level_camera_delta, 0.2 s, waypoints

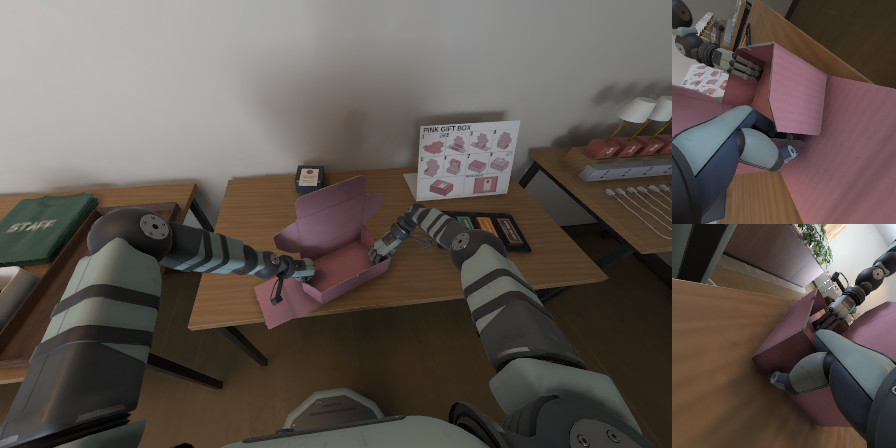R 154 699 431, -8 100 -4, -87 -9 -48, 5, tips 12 30 104, 17 47 104, 4 48 103, -10 49 102. L -99 698 368, -10 98 20, -94 -2 -34, 0, tips 12 -31 103, 17 -39 105, 4 -42 104, -11 -43 102. Base. Camera 1519, 0 76 65, 100 0 0

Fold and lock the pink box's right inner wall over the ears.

R502522494499500500495t501509498i500497499m499500501r500499499 L499506498498500500501t505471484i498517491m501507496r501505498 B500500500
